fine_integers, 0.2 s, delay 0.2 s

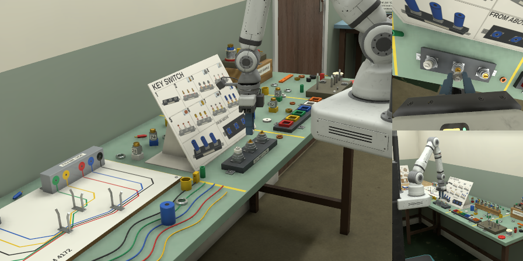R 371 207 94, -1 0 -100, 52 -86 0, 23. Base. Camera -633 1400 683, 68 -65 -35, -71 -71 -6
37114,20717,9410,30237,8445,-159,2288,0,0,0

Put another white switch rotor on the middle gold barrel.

37302,20736,7796,30161,8710,-162,1397,-12,0,0
